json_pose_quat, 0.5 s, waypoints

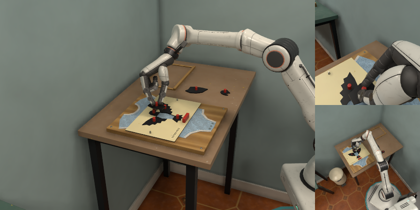R 685 -233 87, -7 48 -87, 99 12 -1, 0, tips 22 51 177, 23 80 178, 9 63 93, -14 60 82, -30 59 74. Base. Camera 651 978 745, 2 -87 -49, -100 -1 -3
{"arm": {"position": [0.685, -0.233, 0.087], "rotation": [0.193, -0.641, -0.724, -0.163], "gripper": 0.000, "thumb": [0.022, 0.051, 0.177], "index": [0.023, 0.080, 0.178], "middle": [0.009, 0.063, 0.093], "ring": [-0.014, 0.060, 0.082], "little": [-0.030, 0.059, 0.074]}, "base": [0.000, 0.000, 0.000]}

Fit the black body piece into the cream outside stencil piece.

{"arm": {"position": [0.650, -0.235, 0.060], "rotation": [0.211, -0.582, -0.772, -0.146], "thumb": [0.022, 0.059, 0.174], "index": [0.024, 0.072, 0.176], "ring": [-0.014, 0.061, 0.081]}}
